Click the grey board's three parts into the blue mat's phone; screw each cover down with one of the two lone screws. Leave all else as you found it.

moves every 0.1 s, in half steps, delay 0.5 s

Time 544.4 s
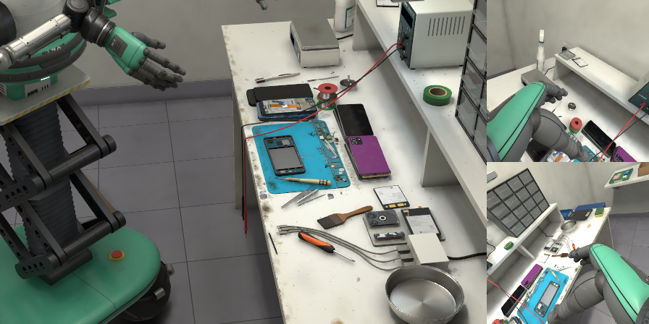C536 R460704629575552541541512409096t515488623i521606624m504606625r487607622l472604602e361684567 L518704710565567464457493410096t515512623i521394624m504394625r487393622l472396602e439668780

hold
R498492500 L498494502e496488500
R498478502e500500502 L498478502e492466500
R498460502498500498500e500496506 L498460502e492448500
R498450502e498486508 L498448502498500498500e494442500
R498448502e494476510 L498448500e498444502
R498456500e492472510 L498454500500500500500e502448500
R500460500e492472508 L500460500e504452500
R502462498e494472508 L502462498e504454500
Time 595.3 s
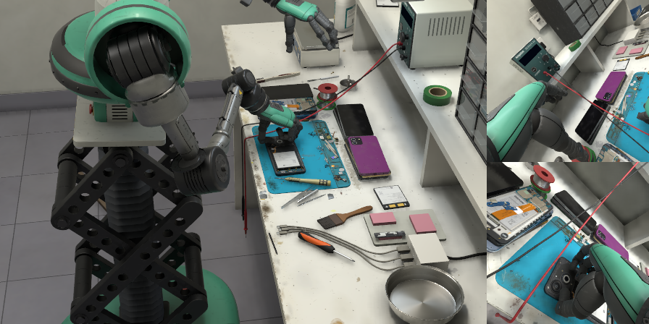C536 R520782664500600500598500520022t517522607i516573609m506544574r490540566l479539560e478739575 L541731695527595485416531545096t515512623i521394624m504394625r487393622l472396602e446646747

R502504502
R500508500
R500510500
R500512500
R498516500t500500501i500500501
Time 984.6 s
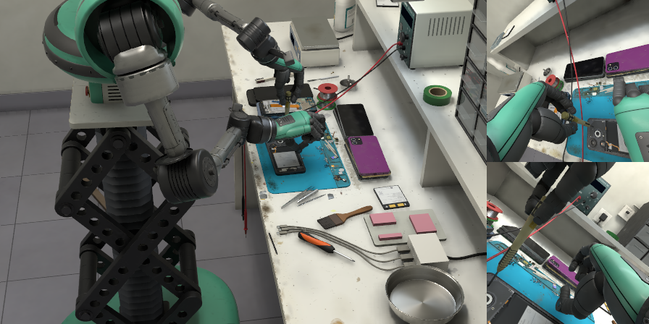C536 R541771649558579520575438526016t517525606i517568607m506544574r490541566l479539560e473726552 L526752668496600497423495436013t515468625i524440625m506439625r490459559l479460553e462707726

Lt500499500i500501500r500501503l500499502
Lt500498500
Lt501494498i499502499m500502499r500500501
Lt500497500i500503500m500503500
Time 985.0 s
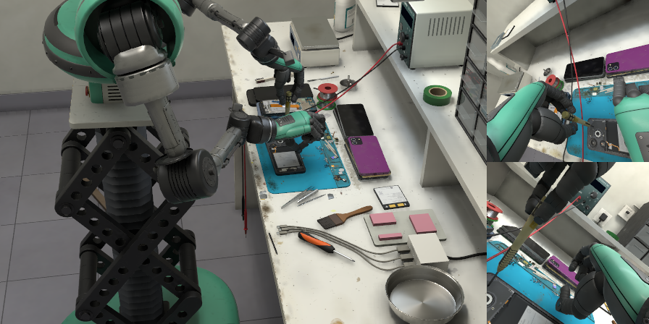C536 R541771649558579520575438526016t517525606i517568607m506544574r490541566l479539560e473726552 L526752668496600497423495437013t515468625i524439625m506439625r490459563l479462557e462707726

Lt500498500i500501500m500501500
Lt500494498i500503499m500502499r500500498l500500499
Lt501489496i499504498m500504498r500500497l500500497
Lt501490497l501500497
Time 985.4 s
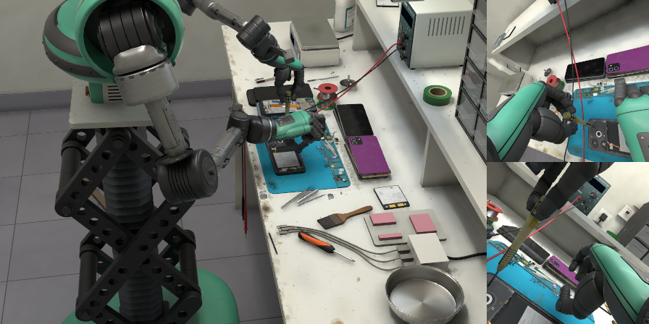C536 R541771649558579520575438526016t517525606i517568607m506544574r490541566l479539560e473726552 L526751668496600497423495437012t515466625i524440625m506439625r490460566l479461559e462707726

Li499504499m500505498r500500497
Li499505499r500500497l501499498
Ll500500498
Lt501491497i499506498m500505498r500500497l500500498
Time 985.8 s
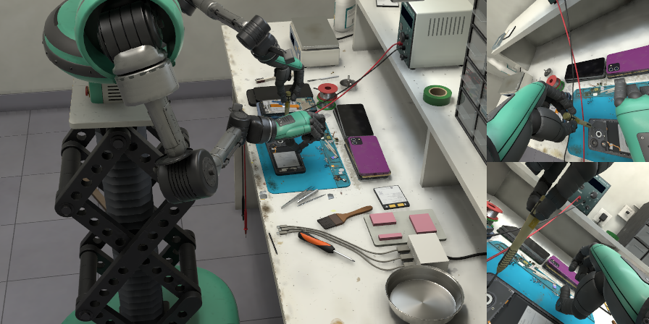C536 R541771649558579520575438526016t517525606i517568607m506544574r490541566l479539560e473726552 L526751668496600497423495436007t515463624i524442625m506441625r490459565l479461559e462707726

Lt501490497l500500498
Lm500506498r500499497l500499498
L500498498l500499498
L500496498t501489496r500499498l500499498
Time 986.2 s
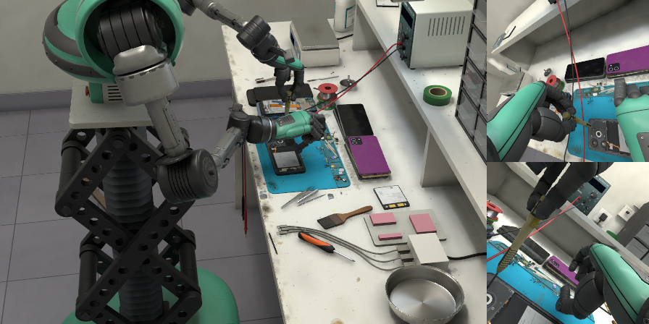C536 R541771649558579520575438526016t517525606i517568607m506544574r490541566l479539560e473726552 L526751668496600497423495436005t516462624i524442625m506441625r490459561l479460555e462707726

L496494498502500498500
L492496498504500494500r499499499l500499499
L490498496504500492500
L488498493506500492500
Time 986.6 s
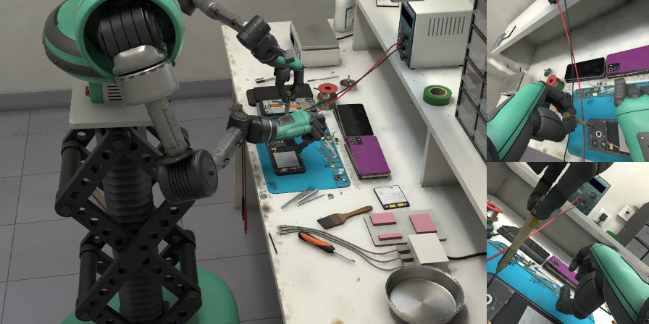C536 R541771649558579520575438526016t517525606i517568607m506544574r490541566l479539560e473726552 L526751668496600497423495436005t515462624i524443625m506442625r490459558l479460553e462707726

L488498493506500492500r500499499
L490500496506500492500
L492500498
L494502498502500498500
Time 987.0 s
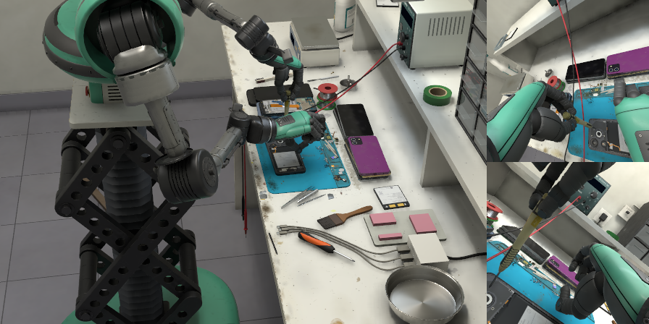C536 R541771649558579520575438526016t517525606i517568607m506544574r490541566l479539560e473726552 L525750668499600499423499436005t516462624i524443625m506442625r490458557l478459551e462707726

hold
hold
hold
L500500504
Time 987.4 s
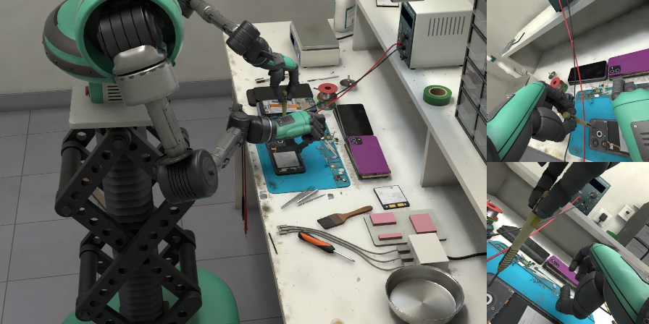C536 R541771649558579520575438526016t517525606i517568607m506544574r490541566l479539560e473726552 L523750667505600503423506436005t516462624i524443625m506442625r490457556l478458551e461708725

L498500506
L498500506
hold
L500500500
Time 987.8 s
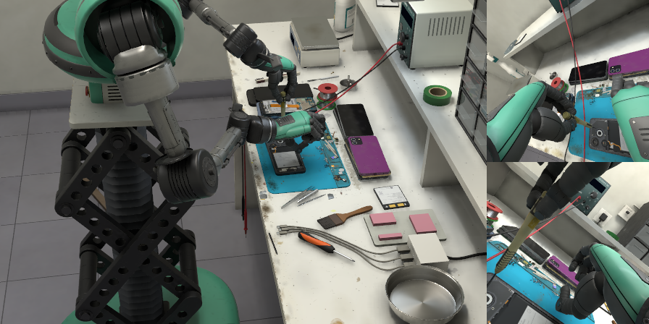C536 R541771649558579520575438526016t517525606i517568607m506544574r490541566l479539560e473726552 L523751667505600504423506437005t516462624i524443625m506442625r490457556l478458551e461708725

hold
hold
hold
hold
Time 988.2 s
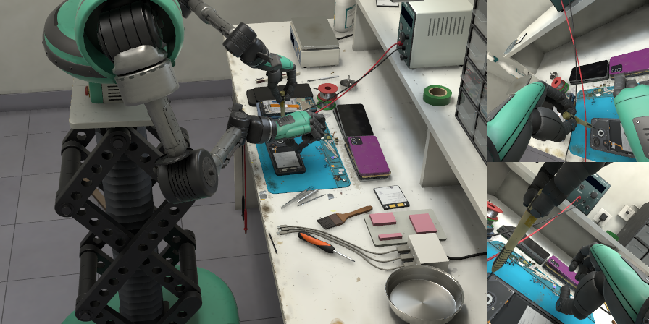C536 R541771649558579520575438526016t517525606i517568607m506544574r490541566l479539560e473726552 L522751668505600504423506437005t516462624i524443625m506442625r490457556l478458551e461708726

hold
hold
L500500500
L500502500
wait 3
L500500500500514500500
L500500500500536498500
L500500502502562498500
L498500502502586498500
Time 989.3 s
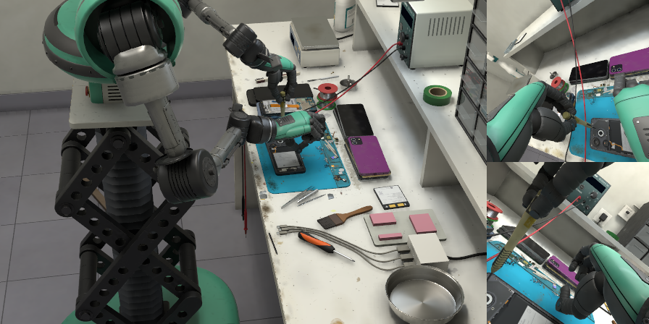C536 R541771649558579520575438526016t517525606i517568607m506544574r490541566l479539560e473726552 L522751668505600504423506436005t516462624i524443625m506442625r490457556l478458551e460708726

L496502502502602498500
L496502504500606500500i499504499m499507497
L498502504500606500500
L500502504500606500500
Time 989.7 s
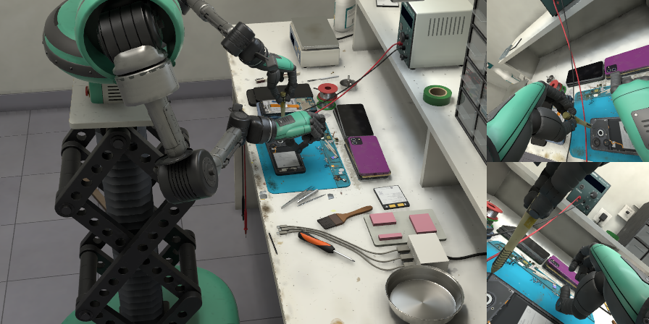C536 R541771649558579520575438526016t517525606i517568607m506544574r490541566l479539560e473726552 L523751668507600503413507451005t516462624i524443625m506442625r490457556l478458551e457702732

L502500506500596498500
L506500506498576498500
L506502502498550498500
L504502500498522500500
